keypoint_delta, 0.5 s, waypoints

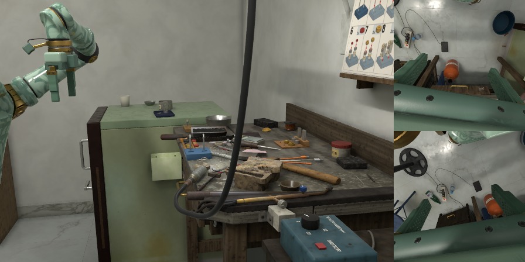R -509 193 837, 0 100 0, 7 0 100, 110. L -386 132 1117, 0 100 0, 6 0 100, 110. Base. Camera 376, -1 22 98, 100 2 0

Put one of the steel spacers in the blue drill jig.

R500500500 L500500501 B546526492
